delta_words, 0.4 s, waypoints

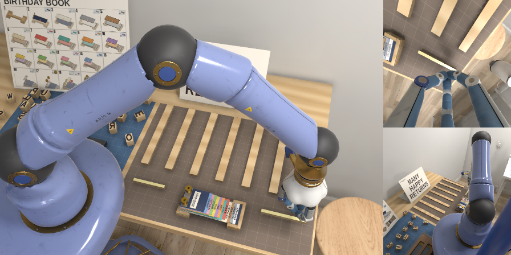R 191 833 403, 0 100 0, 96 0 -29, 0, tips 0 -7 147, 7 4 147, -8 5 147. Base. Camera 896, -6 78 62, 100 7 0

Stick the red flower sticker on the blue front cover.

R left 86 up 22 away 11 tipaway 0 close 1t500506497i492495495m508496496 B500500500
